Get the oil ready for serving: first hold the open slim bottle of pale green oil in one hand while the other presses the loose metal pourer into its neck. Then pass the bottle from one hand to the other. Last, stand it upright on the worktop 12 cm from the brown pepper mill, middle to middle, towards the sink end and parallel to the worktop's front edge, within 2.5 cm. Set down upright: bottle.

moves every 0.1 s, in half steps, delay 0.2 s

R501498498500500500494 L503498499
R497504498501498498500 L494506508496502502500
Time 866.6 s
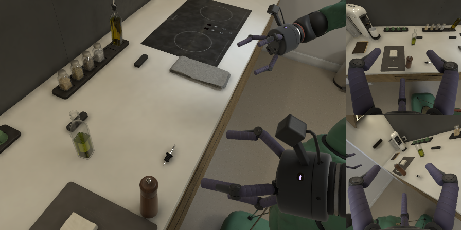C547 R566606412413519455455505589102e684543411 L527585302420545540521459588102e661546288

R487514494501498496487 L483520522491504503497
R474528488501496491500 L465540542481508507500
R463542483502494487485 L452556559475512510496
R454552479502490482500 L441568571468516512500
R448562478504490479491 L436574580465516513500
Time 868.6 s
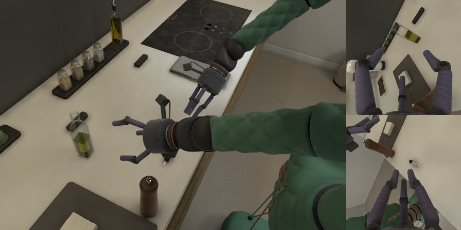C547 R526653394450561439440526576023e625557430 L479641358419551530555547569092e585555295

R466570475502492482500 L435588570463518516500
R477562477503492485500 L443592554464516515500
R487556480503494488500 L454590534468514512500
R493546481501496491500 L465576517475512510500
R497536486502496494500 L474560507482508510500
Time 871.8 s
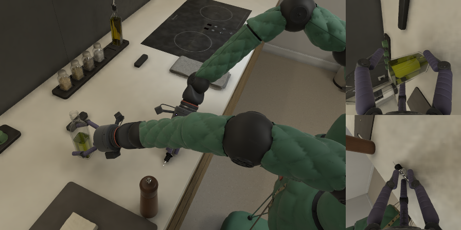C547 R514685382468571437439535571023e596579426 L440677381417550525556575535092e546593324

L502496501500500500460
L503498499
L503496499500500500460
L503496499500500500460
L503496499500500500490
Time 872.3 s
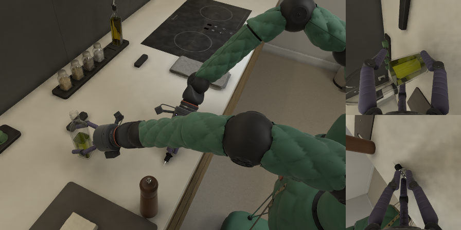C547 R514685382468571437439536571010e595580426 L440677381417550525556575535073e546593324

L503496499500500500490
L503496499500500500490
hold
hold
hold
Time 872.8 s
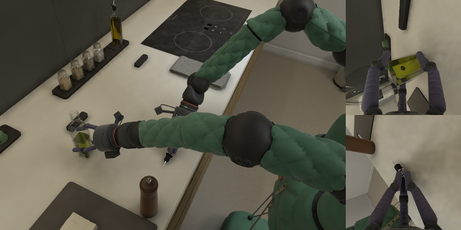C547 R514686382468571437439536571009e595580426 L440677381417550525556575536065e546593324

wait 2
R503478499505494503500 L503486499
R503456499513488506500 L503476499
R503430502521480509500 L504462501
R507414504526474512500 L511450502499502502500
R509410508529470514500 L528456509499508502500
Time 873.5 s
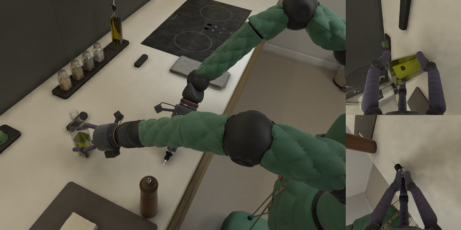C547 R514682382469572438436532570008e596578425 L440676381417550525556575535065e546592324

R513414513529468514500 L546466518499516502500
R518424517532466514500 L561478524500520500500
R517430521532466514500 L569486529500524500500
R519432522532466514500 L571490530500524500500
R519434522532468514500 L573494531500524500500
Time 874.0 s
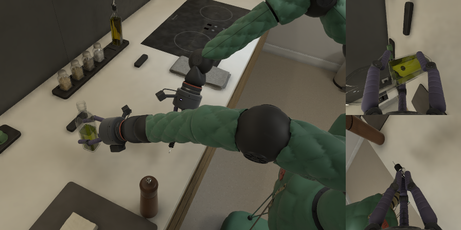C547 R516665384473581448419510558008e604566421 L447669384419550531559575530065e550586321

R519432522532468514500 L573494531500524500500
R519434522532466514500 L576496531500524500500e517482492
R519434522532466514500 L574496530500526500500
R518434524531466515500 L574496530500526500500
R518434524531466515500 L571494530500526500500
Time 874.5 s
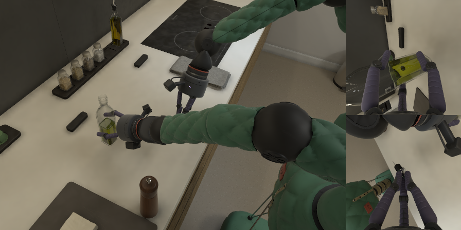C547 R519652389475589462408490537008e612557418 L462669391426550545563575520065e556581319

R518434524532466516500 L573494531500524500500
R519434522533466515500 L573494531500524500500
R519434522532468514500 L575494532500524500500
R519432522532468514500 L574494530500526500500
R518432524531468515500 L574494530500526500500
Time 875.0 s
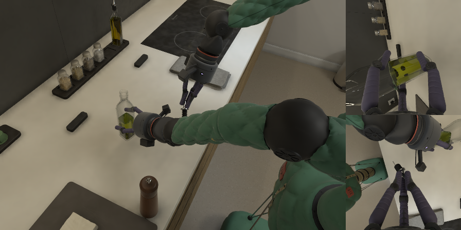C547 R523638394472593476404474509008e620550416 L476669398435550557566575508065e560577317

R519432522532466514500 L574496530502526501500
R518432524532466514500 L573494531502524501500
R517432521532466514500 L573494531500524500500
R516434523531466515500 L574494530500524500500
R513438523532466516500 L574496530500526500500
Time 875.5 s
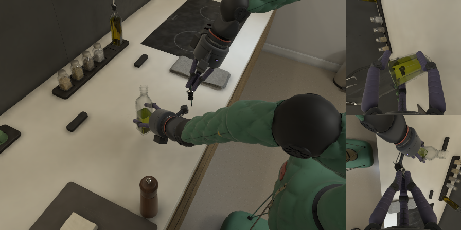C547 R526625399466594490409465479008e630545414 L491669404447550568566575496065e562574317

R507444526532466516500 L574496530500526500500
R496458528533468515500 L571496527500524500500
R484472532532468514500 L566496527500522500500
R472484535532468514500 L559496522500520500500
R467490536531468515500 L553494521500518500500
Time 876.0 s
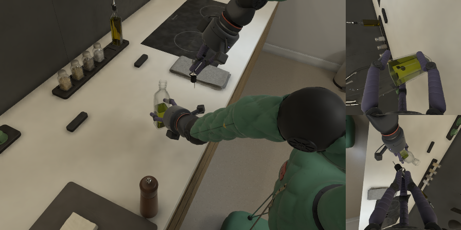C547 R527614404457590502422463449008e639541414 L506668411460550576564575485065e563571318

R468494534529470514500 L547494516500516500500
R471496529526474512500 L541494515500512500500
R478496522519480510500 L533496512502510501500
R485496516514484507500 L525496509502508501500
L517496504
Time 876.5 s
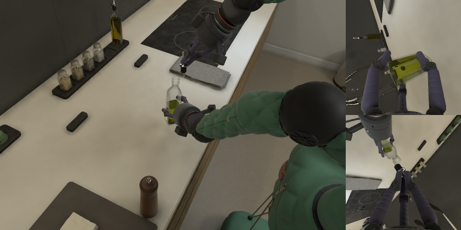C547 R520612411447584509439469427008e638542415 L516668415469550581562575477065e564569319

R498496503505496503500
hold
hold
hold
R504514498
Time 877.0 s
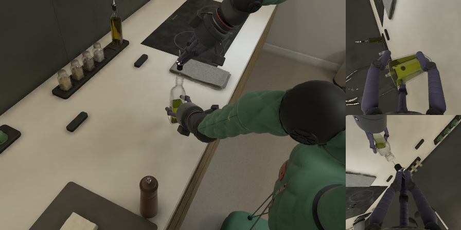C547 R518612413444582511444472422008e637542415 L518668416471550582561575476065e564569319

R507530497501500498500
R507540497
R504538498501500498500
R504536498
R504536498
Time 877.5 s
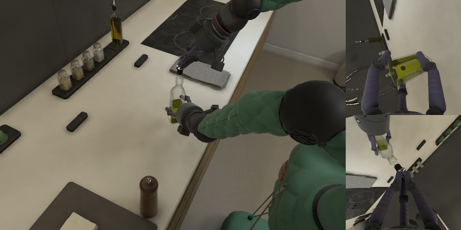C547 R518617412445582511443472422008e637543415 L518668416471550582561575476065e564569319

R504536498
R503536499
R503532499
R503530499
R504528498
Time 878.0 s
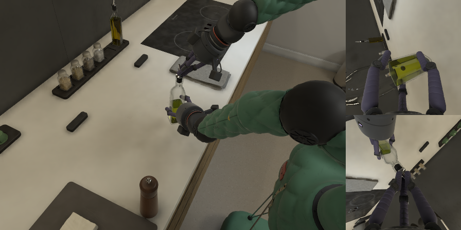C547 R519625412445583511443473422008e634544416 L518668416471550582561575476065e564569319

R504532498
R504530498
hold
hold
hold
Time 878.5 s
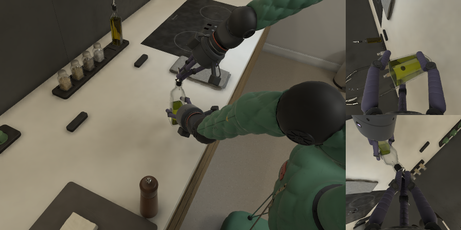C547 R518628413443582511444472422009e633545416 L519670416472551582563574476065e564570320

R504510498
R504502498
R504490498
R505484496
R505482496
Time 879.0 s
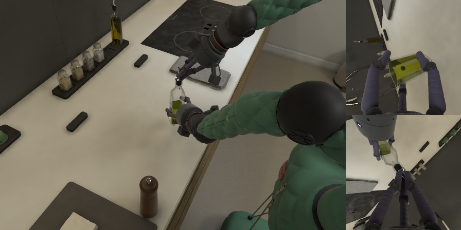C547 R518627413443582511444472422009e634545416 L518669416472550582562574476065e564570320

R504484498
R503488499
hold
hold
R501490498500500500538
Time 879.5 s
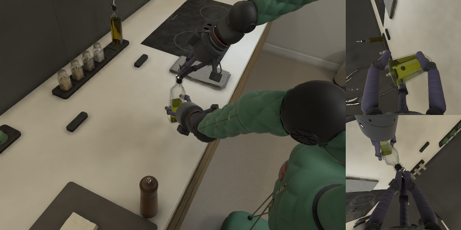C547 R519625412445583511443473422009e634544416 L518667416471549582561576476065e565569319

hold
hold
hold
L500494500500500500500
hold
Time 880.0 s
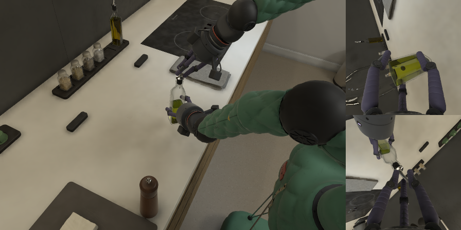C547 R518624412445583511443473422031e634544416 L518669416471550582561575476065e564569319

R503502499
R504516501
R506532499499500502500
R506548499499502502500
R506554499
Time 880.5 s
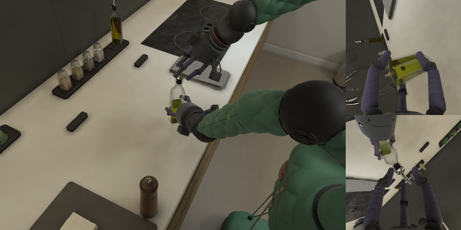C547 R519626412445583511443473422047e634544416 L518668416471550582562575476065e564569320

R504550501499502502500
R504540501
R504524498
R504510498
hold
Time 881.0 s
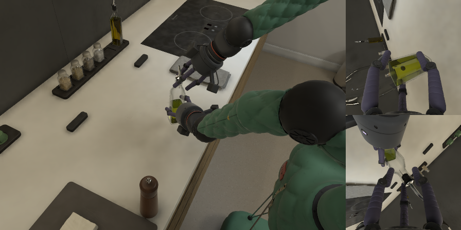C547 R519636413445582511443472423047e631546416 L518668416471550582562575476065e564569320

R503498499501500503460
R503498499499500502460
R503496499500500500460
R503496499
R503496499500500500465
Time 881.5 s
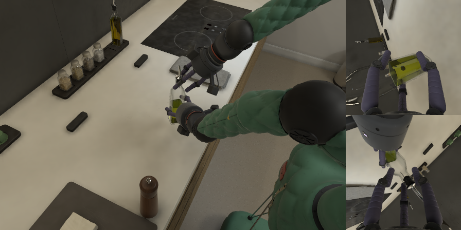C547 R519637412444582511443471423042e631547416 L518668416471550582562575476065e564569319

hold
hold
hold
R501496498
hold
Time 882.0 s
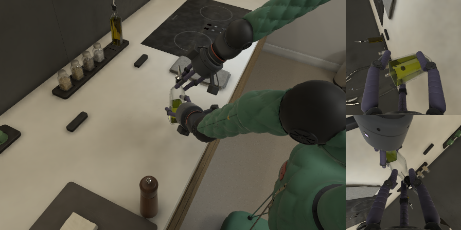C547 R519637412444582511443471423029e631547416 L518668416471550582562575476065e564569319

hold
hold
L503496499500500500527
hold
hold
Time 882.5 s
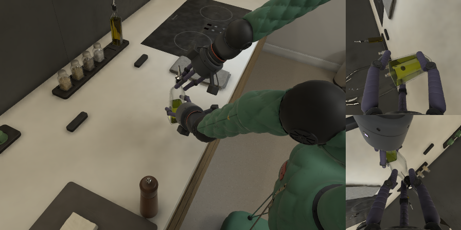C547 R519637412444582511442471423029e631547416 L518668416471550582562575476065e564569319

hold
hold
hold
hold
hold
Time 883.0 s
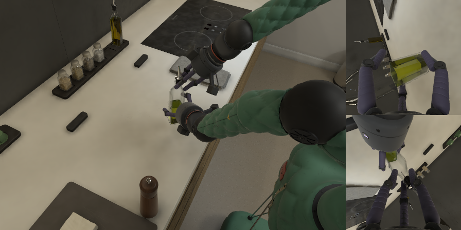C547 R519638412444582511443471423029e630547416 L518668416471550582562575476091e564569319

L506496487
L515490467
L524484439
L532478411
L538474391
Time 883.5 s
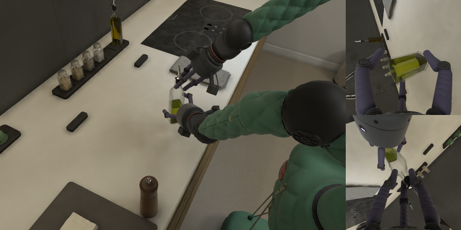C547 R519638413444582511443471423029e630547416 L519668413471550582562575476092e565568318

L540472378
L540474371
L536476368
R500494488 L533478366500502500500
R499492468502498501500 L530476367
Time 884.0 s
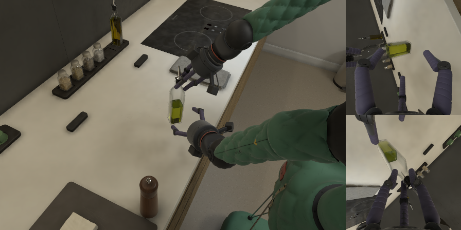C547 R519638412444582511443471423029e630547416 L527663390471550582562575476092e572560302

R496492437502496501500 L530478367
R494490407502494501500 L530478367
R491488386500492500500e473494458 L530478367500500500500
R488488372499492502500 L530478367e566474448
R488492370499490502500 L528480374
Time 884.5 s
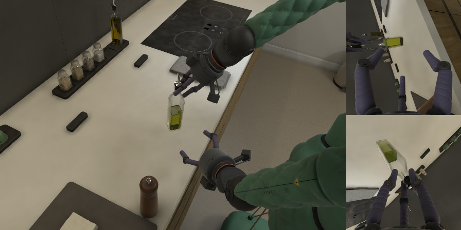C547 R518637402444582510444472422029e629547413 L533658362471550582561575476092e583553285

R489496368499490502500 L526482388
R489502371500490500500 L523484407
R490508376500492500500 L518486428
R491516391499492502500 L512490453
R495522410499494502500 L508494474
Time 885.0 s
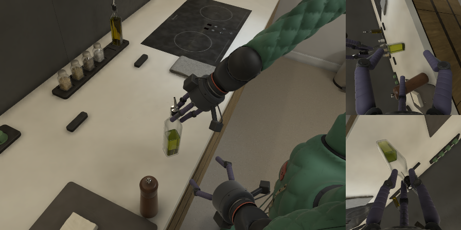C547 R515637374444582506449472418029e623547402 L539655338471549582561575476092e596548277

R497526438499494502500
R500530467
R502528487
R504526498
R504516501 L502496501
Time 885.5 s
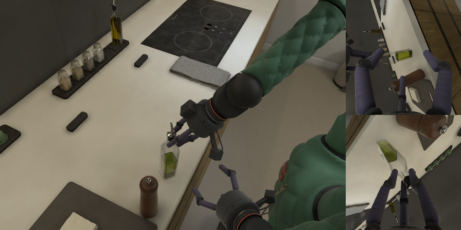C547 R514643359443582504453471417029e617550392 L539654333471550582561575476092e598547276

R504506501
hold
R504498501
hold
hold
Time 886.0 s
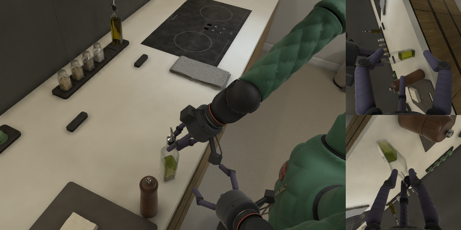C547 R514646358443582504453471416029e615551392 L539654333471550582561575476092e598547276

R503500502500500500527
hold
hold
hold
hold
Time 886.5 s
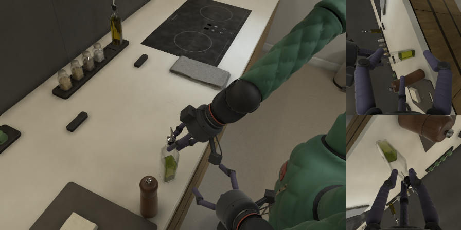C547 R514646358443582504453471416031e615551392 L539654333471550582561575476092e598547276

hold
R513490499
R533478498
R557464497
R583450495
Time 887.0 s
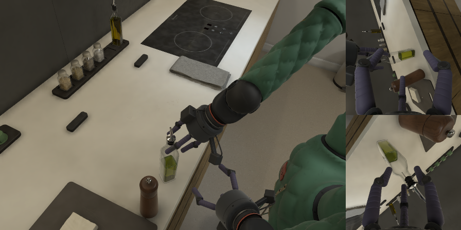C547 R514646358443582504453471416056e615551392 L539654333471550582561575476092e598547276

R593442494
R593442494
R580450495
R563460496
R543472497
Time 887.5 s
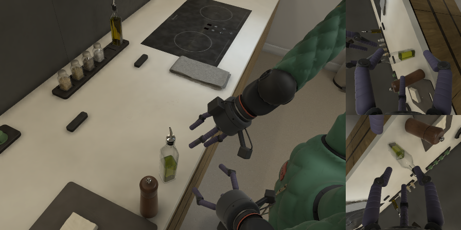C547 R531636357442582504453471416056e629544395 L540654333471550582561575476092e598547276

R524484499
hold
hold
hold
hold
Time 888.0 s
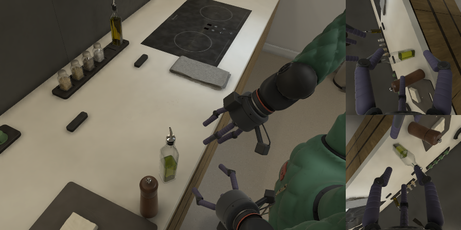C547 R538632357443582504453471416056e637541397 L539654333471550582561575476092e598547276

hold
hold
hold
hold
hold
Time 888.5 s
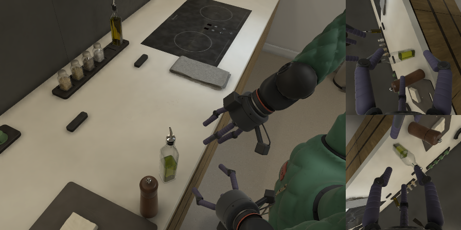C547 R538632357443582504453471416056e637541397 L539654333471550582561575476092e598547276

hold
hold
hold
hold
hold
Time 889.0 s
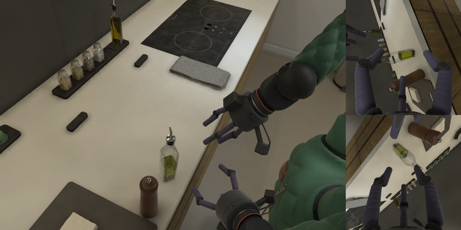C547 R538632357443582504453471416056e637541397 L539654333471550582561575476092e598547276

done
